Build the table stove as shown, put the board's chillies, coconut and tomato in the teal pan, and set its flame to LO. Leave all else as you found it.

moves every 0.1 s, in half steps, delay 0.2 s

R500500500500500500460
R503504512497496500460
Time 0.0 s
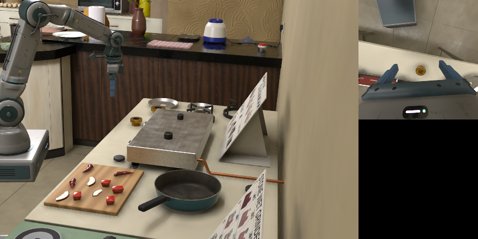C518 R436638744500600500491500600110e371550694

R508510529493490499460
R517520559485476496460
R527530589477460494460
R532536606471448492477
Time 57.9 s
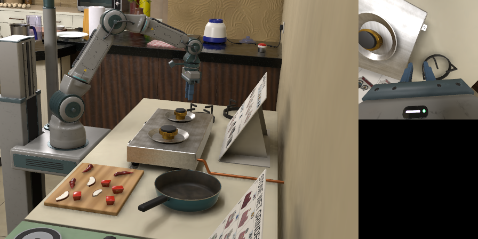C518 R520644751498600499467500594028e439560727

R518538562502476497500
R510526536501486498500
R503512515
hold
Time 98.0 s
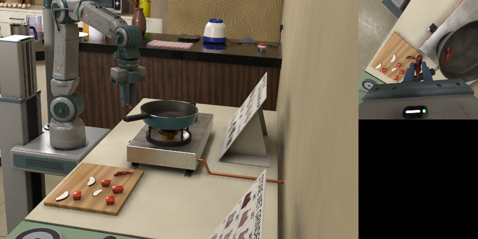C518 R468616635499600500578501562019e406546694

R614548526501478498500
R597568515501482498500
R565576505500486500500
R533572500498492499500
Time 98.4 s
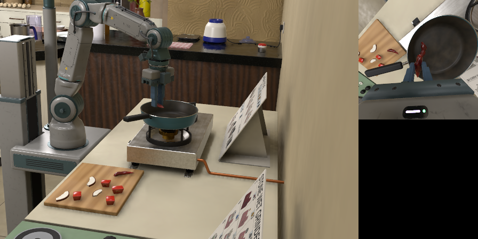C518 R490620642499600500568500573019e420549694

R511556499500496497500
R501538498
R498520499
hold
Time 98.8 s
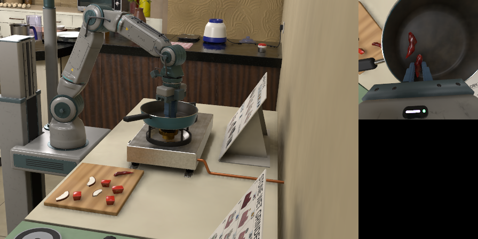C518 R499634643500600500563500578019e430552693

R500500500
hold
hold
R500500500500500500510
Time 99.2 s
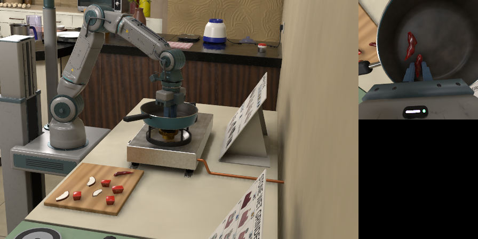C518 R499637643500600500563500578019e431553692

R500500500500500500509
hold
hold
R500490500
R500472500
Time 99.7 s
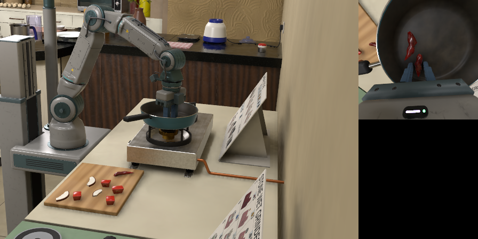C518 R499637643500600500563500578028e431553692

R494444495500496500500
R483416489504490498500
R469396481507484495500
R453390473508478493500
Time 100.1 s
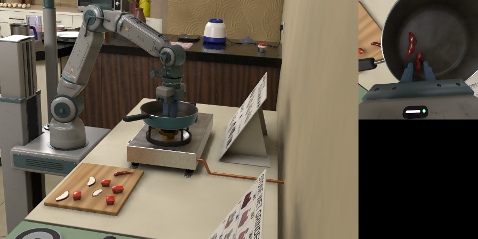C518 R499632643500600500562500578028e429552693

R439394465509472492500
R428402456510468490500
R417420448509468489514
R404442441507466488500
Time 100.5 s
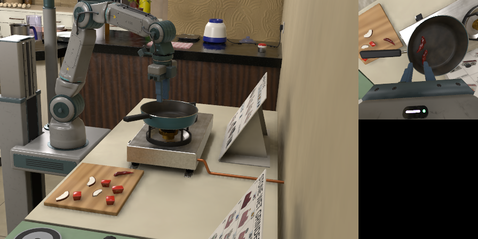C518 R490610638504600506550493587028e420549691

R400476437507464485500
R401516435506464482500
R408554439503464480500
R422582447500464477500
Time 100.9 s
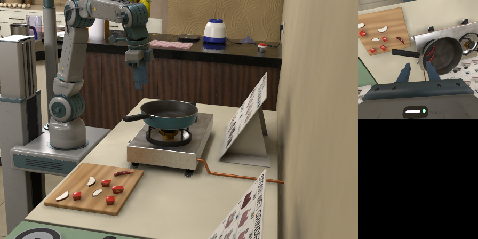C518 R469598624513598514523483596042e411548688

R438602456497464478500
R453614463494464478500
R465622470493466477500
R477626477493468477500e530512465
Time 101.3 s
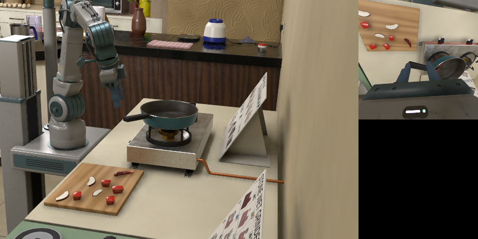C518 R455616614524595519496481598042e410548684

R493628487492472478500e536516460
R507630495489474479500e539520457
R520620503488476480500
R534604509488480486500
